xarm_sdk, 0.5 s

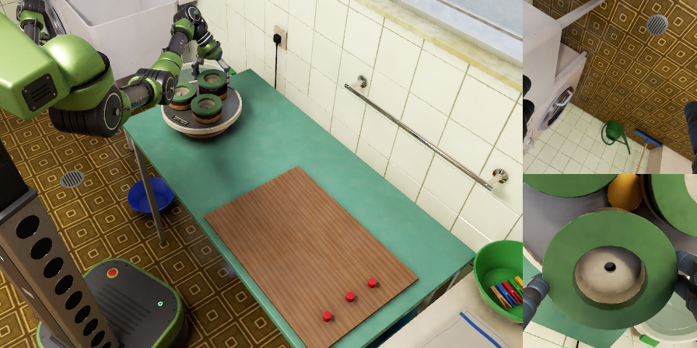R 730 -41 986, 0 0 -100, -27 96 1, 103, tips 0 -60 145, 12 59 146, -12 60 147. L 532 686 953, 33 34 -88, -94 6 -33, 126, tips 0 75 145, 12 -74 147, -12 -74 147. Base. Camera -372 -949 1981, 58 36 -73, 53 -85 0
right.set_servo_cartesian([730.5, -40.9, 986.2, 179.7, -0.1, -164.1])
right.set_gripper_position(691)
right.move_thumb(0.0, -60.0, 145.3)
right.move_index(11.5, 59.3, 146.1)
right.move_middle(-11.5, 60.1, 146.5)
left.set_servo_cartesian([531.9, 685.8, 952.9, -159.2, 20.1, -86.4])
left.set_gripper_position(850)
left.move_thumb(0.0, 75.2, 145.4)
left.move_index(11.5, -74.1, 146.5)
left.move_middle(-11.5, -74.1, 146.5)
base.move(0.0, 0.0, 0.0)

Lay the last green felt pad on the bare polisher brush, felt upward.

right.set_servo_cartesian([730.8, -42.4, 980.4, 179.7, 0.0, -164.2])
right.set_gripper_position(591)
right.move_thumb(0.0, -40.8, 146.4)
right.move_index(11.5, 42.9, 147.1)
right.move_middle(-11.5, 44.7, 147.7)
left.set_servo_cartesian([531.9, 685.7, 952.9, -159.2, 20.1, -86.4])
base.move(0.0, 0.1, 0.0)
